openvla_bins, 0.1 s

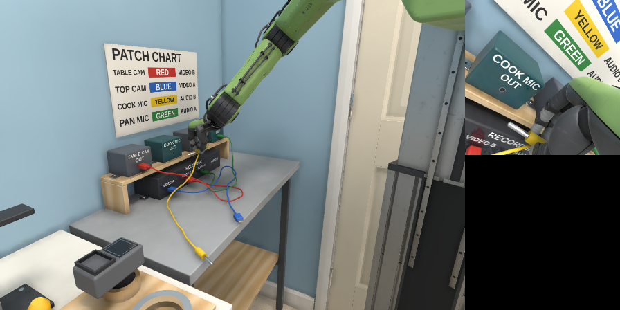R -112 -22 917, -6 78 63, -64 -51 57, 9, tips 15 34 124, 24 57 125, 7 58 125, -10 43 56. Base. Camera 1174, -1 -96 -29

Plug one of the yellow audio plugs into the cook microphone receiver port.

127 126 129 129 138 138 0 128 128 128 128 128 128 128 128 128 128 128 128 128 128 128
